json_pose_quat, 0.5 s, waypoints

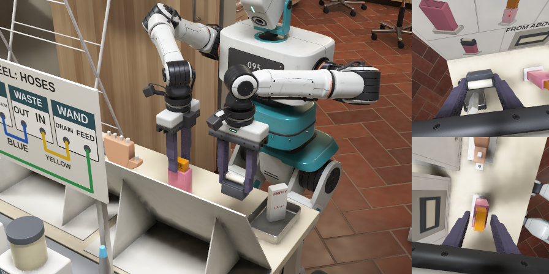R 502 24 126, -1 0 -100, -99 -14 1, 47. L 540 245 183, 0 0 -100, 13 -99 0, 58. Camera 1399 887 927, -66 -56 -50, -66 76 1
{"right": {"position": [0.502, 0.024, 0.126], "rotation": [0.003, 0.754, -0.657, -0.001], "gripper": 0.047}, "left": {"position": [0.540, 0.245, 0.183], "rotation": [0.001, 0.998, 0.066, 0.000], "gripper": 0.058}}

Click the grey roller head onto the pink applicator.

{"right": {"position": [0.469, -0.016, 0.162], "rotation": [0.002, 0.754, -0.657, -0.001]}, "left": {"position": [0.526, 0.169, 0.188], "rotation": [0.003, 0.998, 0.071, -0.003], "gripper": 0.048}}
